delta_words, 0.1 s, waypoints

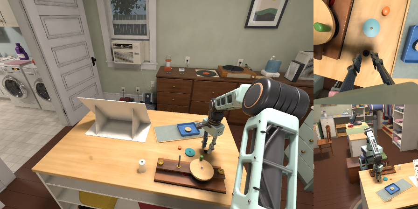R 286 635 578, -1 100 0, -44 0 90, 34. Base. Camera 685, 0 52 85, 100 0 0

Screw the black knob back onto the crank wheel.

R left 1 down 11 away 1 B500500500
